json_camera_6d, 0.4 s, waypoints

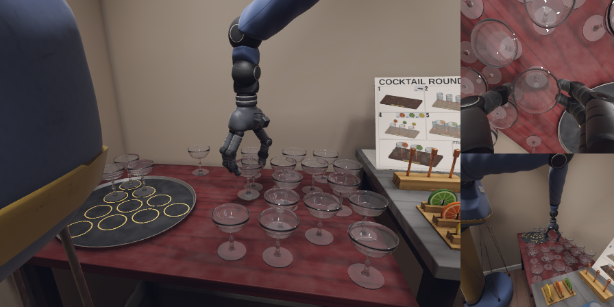R 52 31 814, 4 94 34, -84 22 -50, 80, tips 0 -55 176, 15 47 178, -15 48 178. Camera 446, -3 -94 -34
{"arm": {"position": [0.052, 0.031, 0.814], "rotation": [0.548, 0.267, -0.793, -0.836, 0.219, -0.504], "gripper": 0.080, "thumb": [0.000, -0.055, 0.176], "index": [0.015, 0.047, 0.178], "middle": [-0.015, 0.048, 0.178]}}

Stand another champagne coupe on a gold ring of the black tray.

{"arm": {"position": [-0.010, -0.021, 0.797], "rotation": [0.533, 0.269, -0.802, -0.845, 0.208, -0.492], "gripper": 0.065, "thumb": [0.000, -0.045, 0.175], "index": [0.015, 0.037, 0.177], "middle": [-0.015, 0.038, 0.177]}}
